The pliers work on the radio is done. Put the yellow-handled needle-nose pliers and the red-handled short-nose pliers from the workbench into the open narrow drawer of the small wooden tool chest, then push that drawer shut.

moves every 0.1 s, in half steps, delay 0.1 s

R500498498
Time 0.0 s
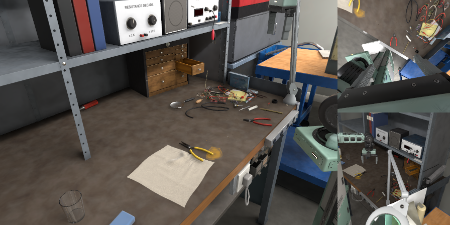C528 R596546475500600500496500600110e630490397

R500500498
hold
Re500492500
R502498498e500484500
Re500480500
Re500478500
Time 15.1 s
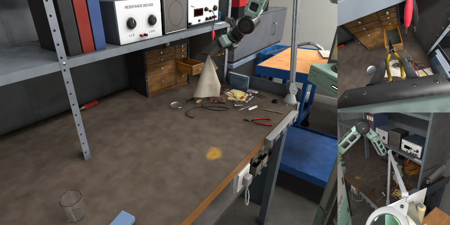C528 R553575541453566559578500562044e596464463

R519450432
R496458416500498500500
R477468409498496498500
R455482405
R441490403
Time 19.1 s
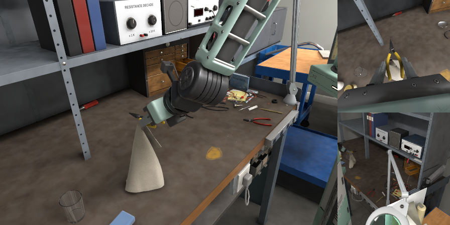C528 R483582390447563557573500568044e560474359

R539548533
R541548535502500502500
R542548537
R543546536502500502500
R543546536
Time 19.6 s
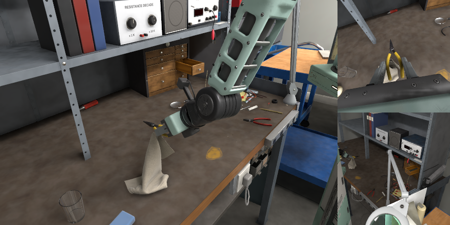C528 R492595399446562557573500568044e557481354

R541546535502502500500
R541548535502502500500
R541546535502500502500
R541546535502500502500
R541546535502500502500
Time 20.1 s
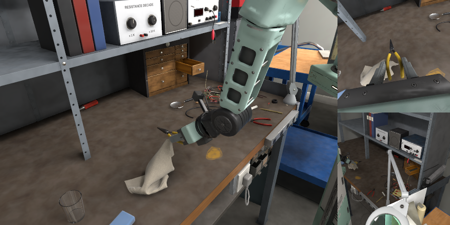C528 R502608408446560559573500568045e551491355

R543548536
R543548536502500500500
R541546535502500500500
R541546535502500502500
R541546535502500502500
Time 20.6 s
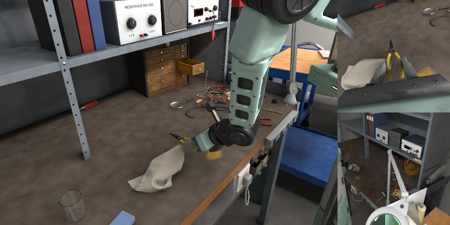C528 R512620417445559559573500568045e543504358

R537542531
R530534525
R520520515
hold
hold
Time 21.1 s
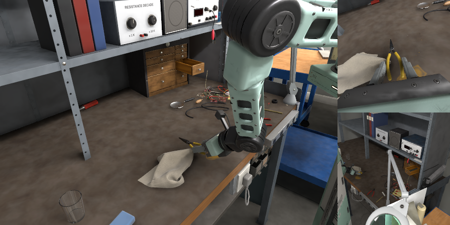C528 R520630424445558560573500568045e538517361

hold
hold
R509506506504500503500
R514518512
R514524512504500503500
R509522510502500502540
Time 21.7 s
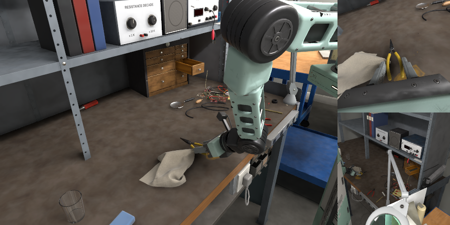C528 R522632425444556561573499568045e538521361

R508514503500500502540
R504506501500500500540
R504500501500500500540
R502500500500500500540
R500500498500500500529
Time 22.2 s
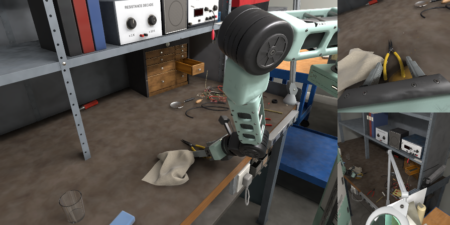C528 R523635427443555561573500568081e537525362

hold
hold
hold
hold
R500480500
R498462500500502500470
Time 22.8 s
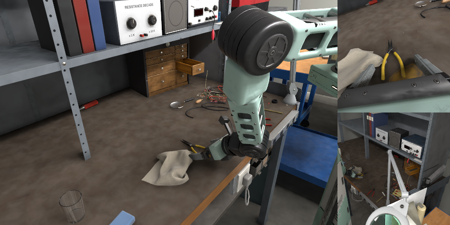C528 R523635427443555561573500568110e537525362

R490458498
R480468499498502502460
R472480499498502502460
R470492499497502504466
R480508497
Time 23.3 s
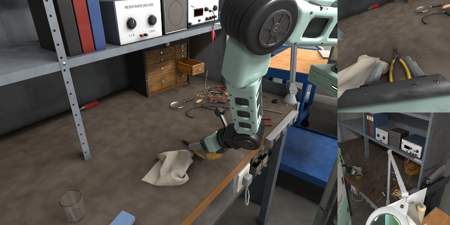C528 R518628427444556561575501567049e538516363

R492520499
R500524500
R500524500
R502524500
R502522500500500500507
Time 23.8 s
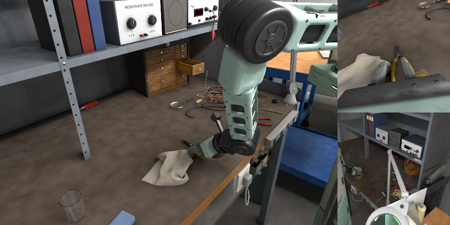C528 R516633427444555561575502567040e537520363

R504514503
R508504503500500500519
R511504508500500498500
R514504511501500496533
R516504511
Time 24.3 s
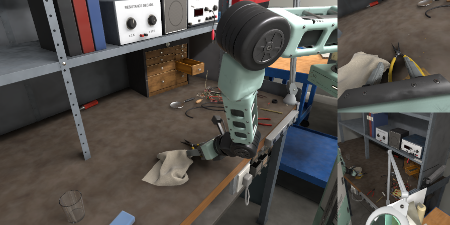C528 R517635427443555561574503567070e536524364

R520504515500500498515
R518504515
R517504517500502498514
R519504517
R517504517498500498507
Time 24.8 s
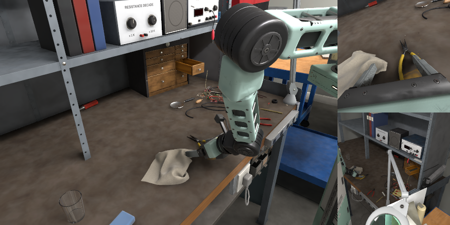C528 R520635430443555562574502567099e536525364

R516504515
R512504512
hold
hold
hold
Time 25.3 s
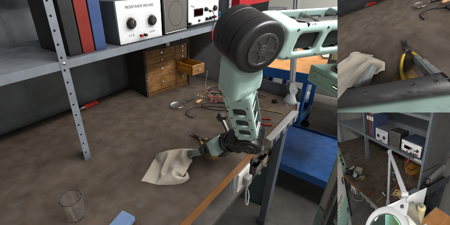C528 R522635431444555561574501567106e535525366

R505486505
R507468505500500498493
R511454506498500498500
R519452507496500497478
R534458514495500495500
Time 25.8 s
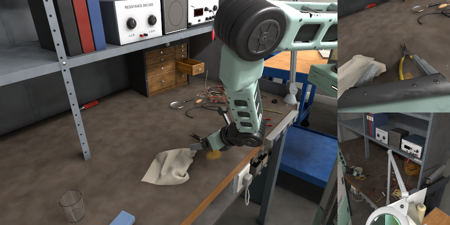C528 R523629433445557561574501567086e536520367

R542464517495498493490
R542472517495498493500
R534478516495500495500
R521486510497500495500
R510492504
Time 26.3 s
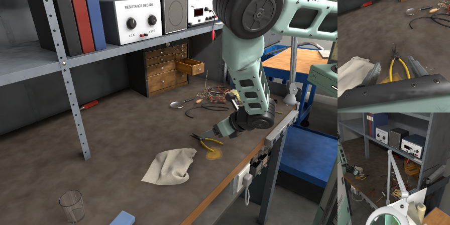C528 R532622437447562558574500567074e535511373

hold
hold
hold
R501516504503500505503
R499536506507498507505e493570483
R499552508511498510500e491592480
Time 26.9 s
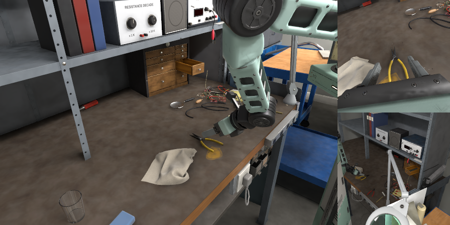C528 R532622437447562558574500568074e535511373

R497554506509500510500e496590485
R499550504505500507500e495574493
R500538502e498546498
R502520500502500500500e498524500
hold
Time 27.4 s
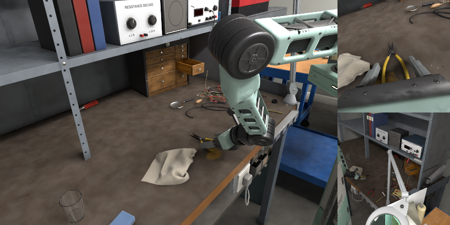C528 R532635439443555561573501568079e534531370

R502502498
R502502498498500500460
R502502498498500500460
R502502498498500498460
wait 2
R502502500498500500460
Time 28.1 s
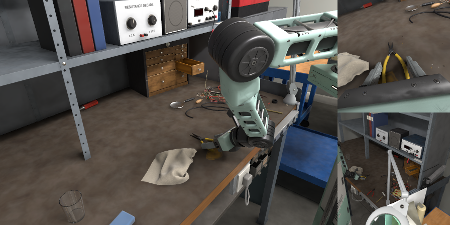C528 R532635439443554561573500568052e534532370

R500502500498500500490
R500502498498500500490
R500502498500500500490
hold
hold
R500502498498500498500
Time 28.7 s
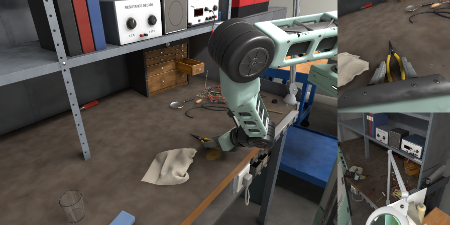C528 R532635439443554562573500568044e534532370

hold
hold
R500478500
R501452506
R503426529502500502500
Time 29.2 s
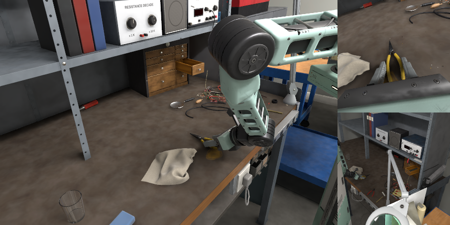C528 R532633439443555561573500568044e534530370

R509418554
R511428581504502503500
R514444598504504503500
R514454608505504505500
R514456610
